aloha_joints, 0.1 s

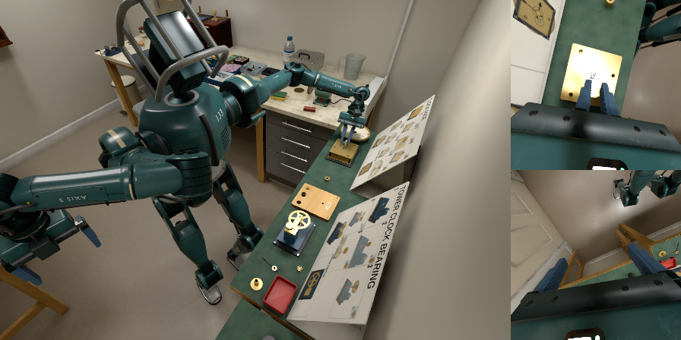R joints 111 -15 68 125 57 99 63, 212 -438 1151, 0 0 -100, 0 100 0, 110. L joints 110 102 -120 72 -62 86 -108, 283 599 916, 13 -46 -88, -97 -26 0, 17. Torso joints 411. Base. Camera 694 -318 1671, -53 47 -71, 69 72 -3
[1.911, 1.779, -2.102, 1.257, -1.089, 1.499, -1.879, 0.15, 1.935, -0.257, 1.183, 2.187, 1.002, 1.730, 1.095, 1.00, 0.411, 0.000, 0.000, 0.000]

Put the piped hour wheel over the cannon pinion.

[1.908, 1.800, -2.019, 1.298, -1.148, 1.549, -1.826, 0.15, 1.935, -0.255, 1.184, 2.187, 1.002, 1.729, 1.094, 1.00, 0.411, 0.000, 0.000, 0.000]
